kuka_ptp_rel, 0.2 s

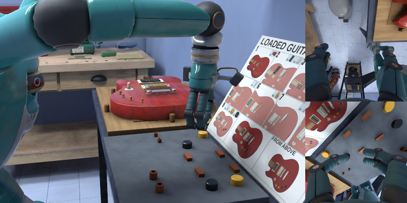R joints 124 78 -93 82 -73 87 -29, 573 -344 928, -1 -1 -100, -53 -85 2, 30, tips 0 -24 129, 12 23 131, -12 23 130. L joints 112 121 -63 121 -63 102 -59, 340 417 1026, 1 0 -100, 0 -100 0, 126, tips 0 75 145, 12 -74 147, -12 -74 147. Torso joints 379. Base. Camera 366 -1059 1209, 13 95 -29, 99 -13 0

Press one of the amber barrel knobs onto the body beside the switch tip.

R: PTP_REL {A1 -2.77, A2 0.16, A3 0.35, A4 -8.14, A5 -0.32, A6 0.09, A7 -8.31}
R: GRIP(29.4)
